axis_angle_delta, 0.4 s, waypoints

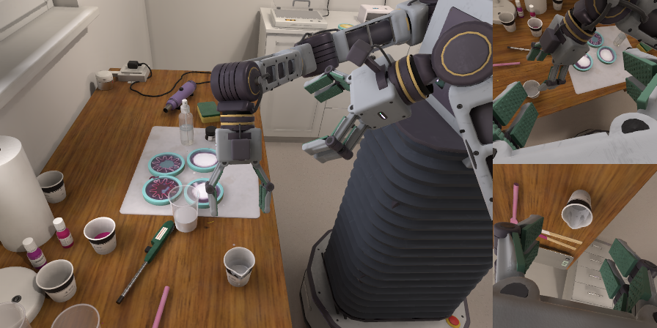R 594 248 167, -4 52 -85, -100 -9 0, 84. L 479 225 343, 65 -37 -66, -12 -91 38, 112. Camera 626 701 635, -7 -78 -63, -100 4 6

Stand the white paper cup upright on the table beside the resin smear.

right position: 0.1 -0.4 0.5; rotation: -0.70 0.41 0.58 0.4
left position: 0.0 0.0 0.0; rotation: 0.84 -0.38 0.38 0.1
